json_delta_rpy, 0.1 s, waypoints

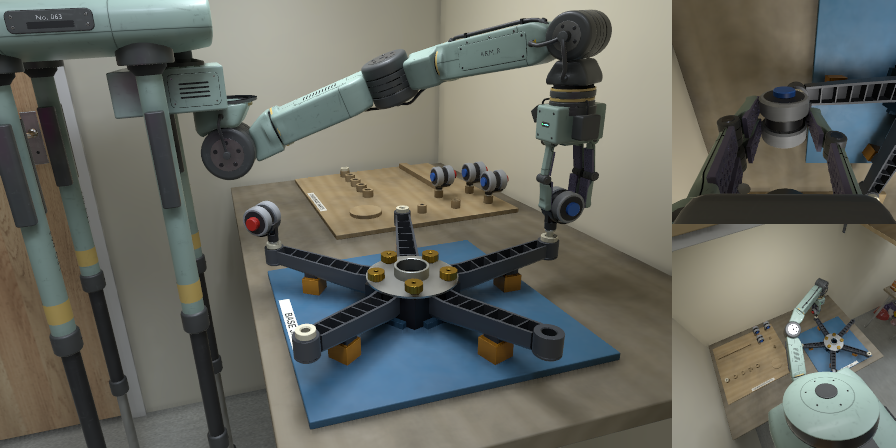R 724 -417 160, 1 0 -100, -100 3 -1, 49. Base. Camera 181 -1066 419, 23 91 -35, 96 -26 -6

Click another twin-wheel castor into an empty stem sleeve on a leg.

{"arm": {"position": {"x": 0.4, "y": -3.6, "z": -6.6}, "rotation": {"roll": 0.3, "pitch": -0.6, "yaw": -0.6}, "grip": 0.33}, "base": {"forward": -0.8, "left": -0.3, "turn_left": 0.0}}
